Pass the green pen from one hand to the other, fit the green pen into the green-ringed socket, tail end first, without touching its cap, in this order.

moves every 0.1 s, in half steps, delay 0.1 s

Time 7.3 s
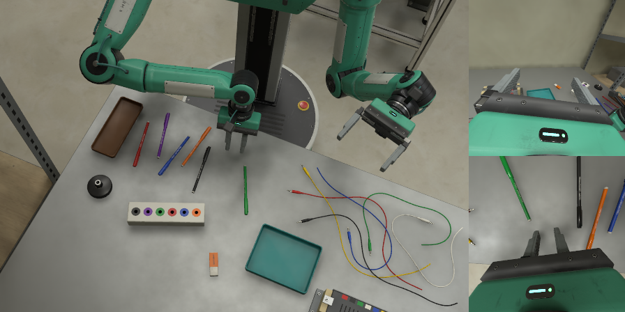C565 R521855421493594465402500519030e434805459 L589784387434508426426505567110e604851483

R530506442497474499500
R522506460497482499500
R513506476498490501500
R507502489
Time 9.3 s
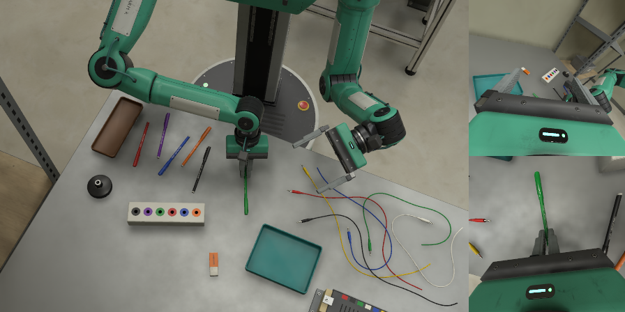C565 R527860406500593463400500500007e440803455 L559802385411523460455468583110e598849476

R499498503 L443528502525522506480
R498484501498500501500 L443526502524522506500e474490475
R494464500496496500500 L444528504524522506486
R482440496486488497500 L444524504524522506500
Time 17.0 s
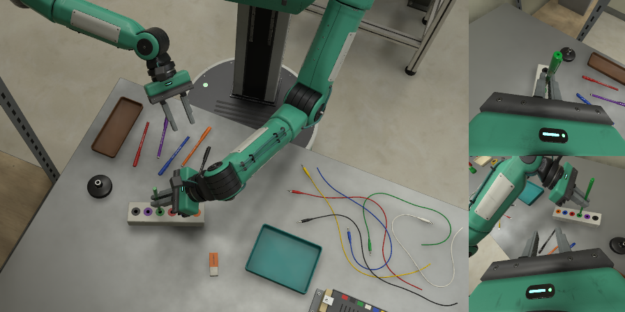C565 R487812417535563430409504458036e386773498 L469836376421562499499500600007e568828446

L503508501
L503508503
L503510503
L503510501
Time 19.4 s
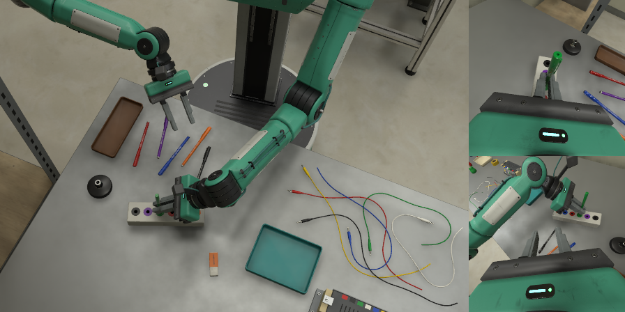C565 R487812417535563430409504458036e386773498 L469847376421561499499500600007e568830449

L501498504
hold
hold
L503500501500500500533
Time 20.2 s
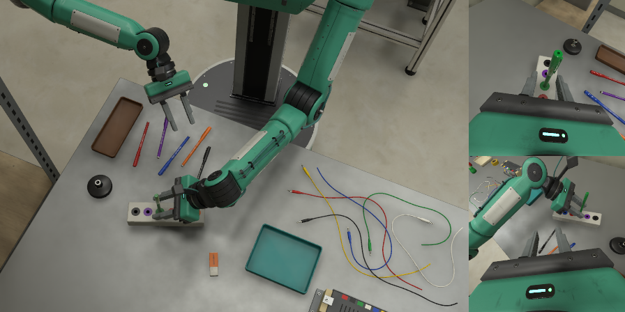C565 R487812417535563430409504458036e386773498 L470847376421561499499500600040e569830449

L511488502
L526480501
L546466502
L559454504
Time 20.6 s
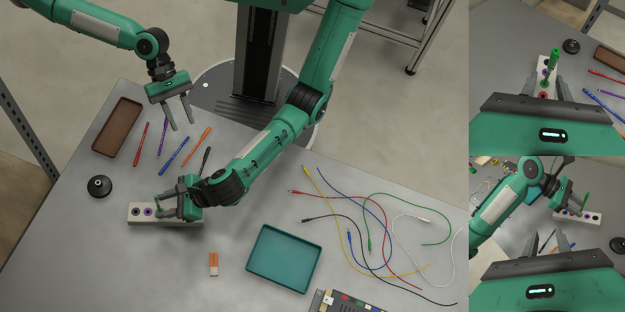C565 R487812417535562430409504458036e386773498 L473844376421561499499500600040e570831449

L565450504
L565450502
L560452501
L554458502
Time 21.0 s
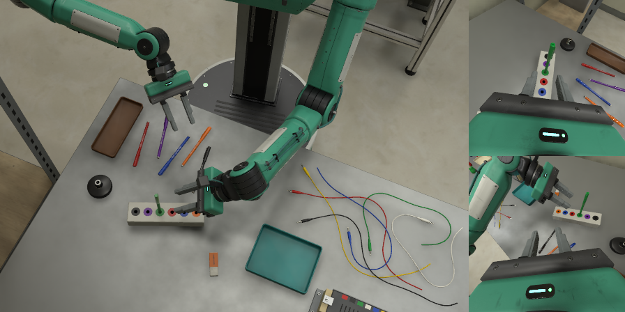C565 R487812417535562430409504458036e386773498 L487833376421561498498500600040e579833448

L542468504
L529480502
L513490501
hold
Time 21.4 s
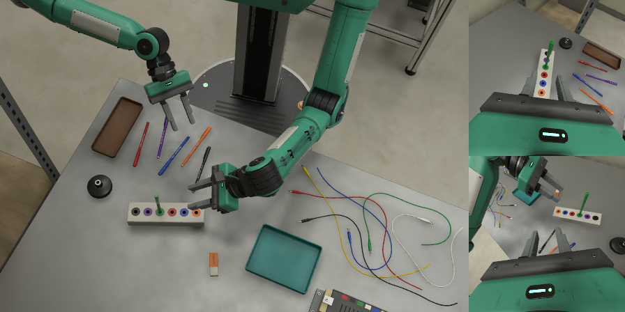C565 R487812417535563430409504458036e386773498 L493829376421561499499500600040e582833448

hold
hold
hold
hold
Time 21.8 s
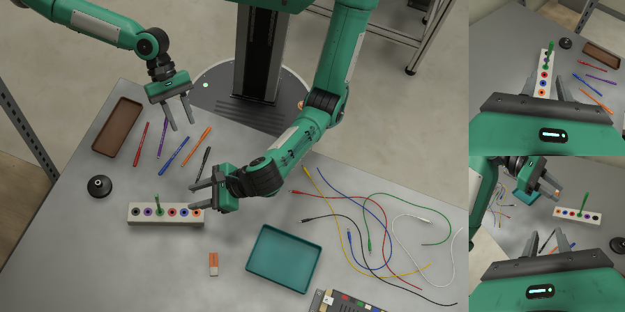C565 R487812417535563430409504458036e386773498 L493829376421561499499500600040e582833448

hold
hold
hold
hold
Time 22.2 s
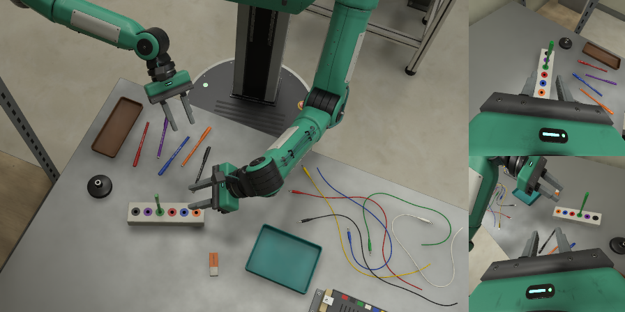C565 R487812417535563430409504458036e386773498 L493829376421561499499500600040e582833448

hold
hold
hold
hold
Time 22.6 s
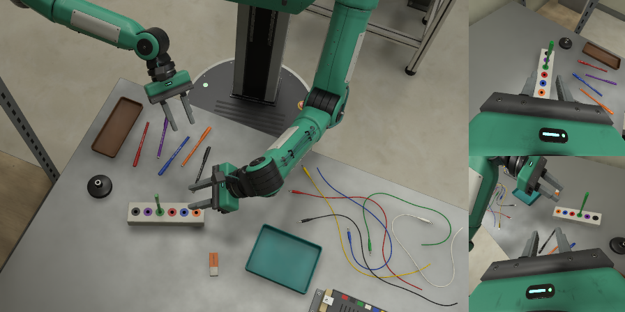C565 R487812417535563430409504458036e386773498 L493829376421561499499500600040e582833448

done
